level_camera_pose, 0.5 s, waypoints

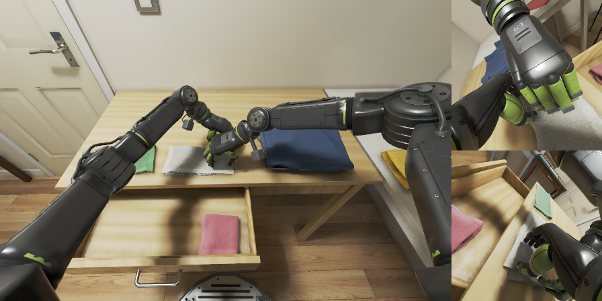R -15 512 388, -4 100 7, -100 -4 -1, 47, tips 15 16 124, 21 78 125, 4 78 125, -12 79 122, -28 81 109. L -13 514 465, 4 100 -7, -100 4 -1, 48, tips 15 -15 125, 21 -78 125, 4 -78 125, -12 -79 122, -28 -80 109. Base. Head 0 49. Camera 1346, 0 75 66, 100 0 0
R496628347496600507400496499047t500500500i500500500m500500500r500500500l500500500 L497629366504600493400504499048t500500500i500500500m500500500r500500500l500500500 B500500500 E500500

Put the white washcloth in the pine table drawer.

R496631347496600507400496499048i500500501 L496631366503600493400503499048r500499500
